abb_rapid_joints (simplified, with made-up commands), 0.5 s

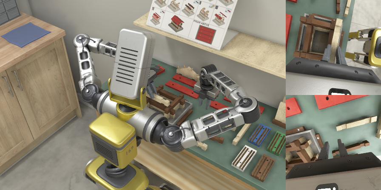R joints 117 43 -108 109 -71 83 62, 408 -160 102, 0 3 -100, 0 -100 -3, 28. L joints 124 52 -108 132 -59 56 -19, 303 71 128, -3 -48 -88, -100 2 2, 17. Torso joints 329. Base. Camera -650 -665 1198, 57 48 -66, 62 -79 -4
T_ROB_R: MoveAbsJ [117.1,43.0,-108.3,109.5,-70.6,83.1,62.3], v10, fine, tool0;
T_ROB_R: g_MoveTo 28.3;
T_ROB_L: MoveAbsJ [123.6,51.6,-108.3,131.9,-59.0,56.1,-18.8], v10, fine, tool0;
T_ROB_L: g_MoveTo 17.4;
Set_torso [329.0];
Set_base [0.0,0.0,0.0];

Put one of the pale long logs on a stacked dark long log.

T_ROB_R: MoveAbsJ [116.7,58.0,-113.3,104.9,-76.4,86.1,43.9], v300, fine, tool0;
T_ROB_L: MoveAbsJ [123.1,44.9,-109.8,129.6,-62.3,52.0,-14.4], v60, fine, tool0;
T_ROB_L: g_MoveTo 0.4;
Set_base [0.0,0.1,0.0];
